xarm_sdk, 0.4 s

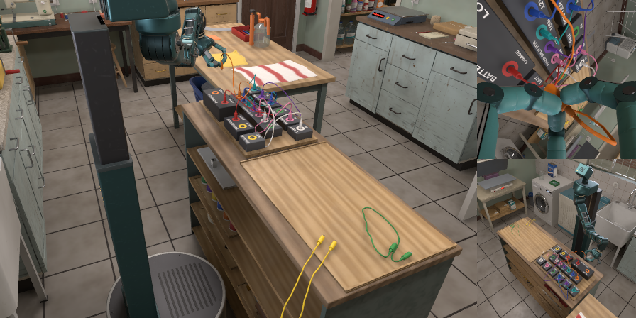R 439 422 1118, 51 -52 -69, 30 -64 71, 5, tips 0 -4 129, 12 7 137, -12 7 137. Base. Camera -169 -1163 1717, 34 77 -54, 92 -40 1
arm.set_servo_cartesian([439.0, 422.0, 1118.0, 134.2, -9.9, 34.8])
arm.set_gripper_position(26)
arm.move_thumb(0.0, -4.0, 128.8)
arm.move_index(11.6, 6.7, 137.4)
arm.move_middle(-12.4, 7.2, 137.4)
base.move(0.0, 0.0, 0.0)

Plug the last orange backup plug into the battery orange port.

arm.set_servo_cartesian([427.3, 468.6, 1075.7, 147.6, -3.9, 52.0])
arm.set_gripper_position(0)
arm.move_thumb(0.0, -2.4, 130.6)
arm.move_index(-6.5, -3.3, 121.2)
arm.move_middle(6.6, -2.8, 120.4)
